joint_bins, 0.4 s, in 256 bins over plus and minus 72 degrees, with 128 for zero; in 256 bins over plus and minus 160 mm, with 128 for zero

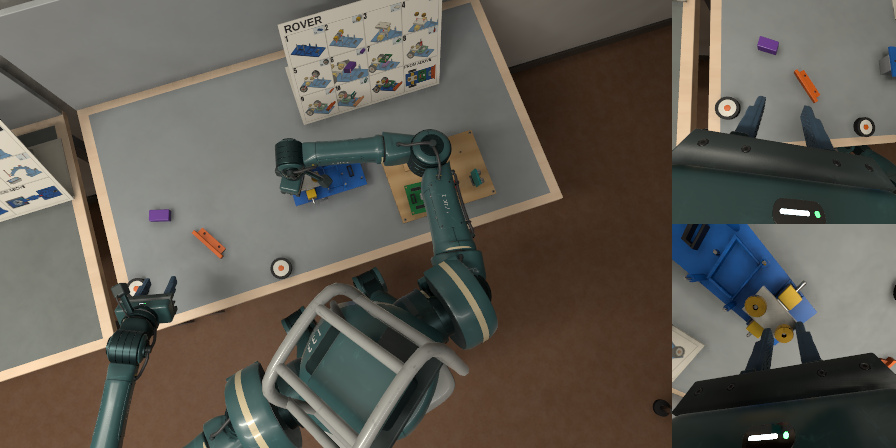R joints 83 24 -88 89 -96 90 -164, 482 -73 889, -1 0 -100, -75 66 0, 31. L joints 54 100 -57 133 -97 46 14, 402 332 973, 56 -25 -79, -41 -91 0, 50. Torso joints 365. Base. Camera 167 -7 2008, 15 -9 -99, -49 -87 0

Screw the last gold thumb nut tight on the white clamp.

128 128 128 128 128 128 128 33 128 128 128 128 128 128 128 117 128 128 128 128
